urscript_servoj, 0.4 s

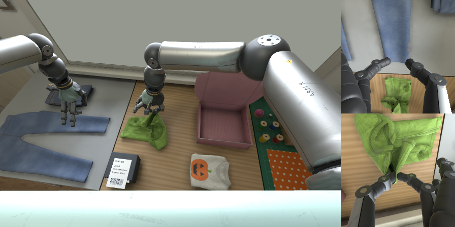R joints 86 1 -103 76 -68 -1 84, 529 88 142, 3 14 -99, 16 98 14, 0, tips 0 -12 143, 23 78 145, 0 5 143, -23 77 145. L joints 92 53 -111 79 -74 6 -75, 547 425 142, -6 2 -100, 98 -20 -6, 28, tips 0 23 145, 23 -100 131, 0 -22 147, -23 -102 129. Torso joints 795. Base. Head 0 57. Camera 126 3 748, 54 0 -84, 0 -100 0
servoj([1.4969, 0.0258, -1.7942, 1.3285, -1.1864, -0.0133, 1.4724]) # right
rq_move(255) # right
set_thumb([0.000, -0.012, 0.143]) # right
set_index([0.023, 0.078, 0.145]) # right
set_middle([0.000, 0.005, 0.143]) # right
set_ring([-0.023, 0.077, 0.145]) # right
servoj([1.6003, 0.9188, -1.9455, 1.3712, -1.2889, 0.0964, -1.3177]) # left
rq_move(199) # left
set_thumb([0.000, 0.023, 0.145]) # left
set_index([0.023, -0.100, 0.131]) # left
set_middle([0.000, -0.022, 0.147]) # left
set_ring([-0.023, -0.102, 0.129]) # left
set_torso([0.795])
set_base([0.000, 0.000, 0.0000])
set_head([-0.0015, 0.9987])

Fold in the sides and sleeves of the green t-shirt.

servoj([1.4895, 0.1635, -1.7973, 1.4518, -1.1938, -0.0423, 1.4511]) # right
set_thumb([0.000, 0.002, 0.137]) # right
set_middle([0.000, -0.011, 0.135]) # right
set_ring([-0.023, 0.078, 0.145]) # right
set_thumb([0.000, 0.024, 0.145]) # left
set_index([0.023, -0.103, 0.129]) # left
set_middle([0.000, -0.021, 0.147]) # left
set_ring([-0.023, -0.103, 0.129]) # left
set_base([0.000, 0.000, -0.0003])
